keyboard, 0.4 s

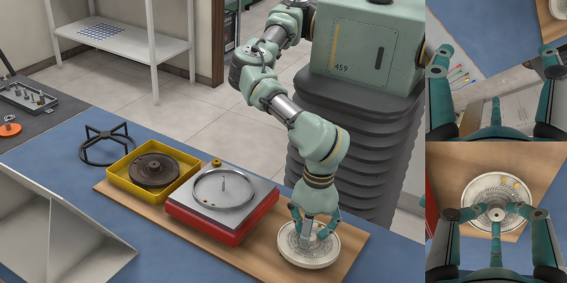R 204 723 715, 0 100 1, 59 0 -81, 37, tips 0 -26 146, 23 13 146, -23 13 147. L 436 541 568, 0 100 0, -82 0 57, 142, tips 0 82 147, 71 -41 147, -71 -41 147. Base. Camera 779, 0 56 83, 100 0 0

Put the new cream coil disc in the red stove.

R> f1 x29 thumb 0 18 -9 index -23 -13 -14 middle 23 -13 -14
